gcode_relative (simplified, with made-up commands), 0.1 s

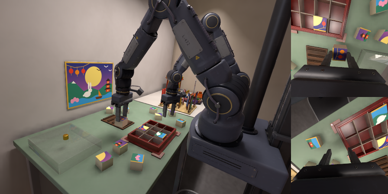R 340 -25 92, 1 0 -100, 32 95 1, 53. L 469 236 109, 0 0 -100, -16 99 0, 45. Base. Camera 27 704 404, 53 -80 -27, -81 -58 10

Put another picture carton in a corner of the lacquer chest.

T1 G91 G1 X6.4 Y-21.3 Z-0.3 A0.0 B0.0 C-2.8 S53.4
T2 G91 G1 X-7.8 Y-3.8 Z-0.1 A0.0 B0.0 C8.6 S42.9
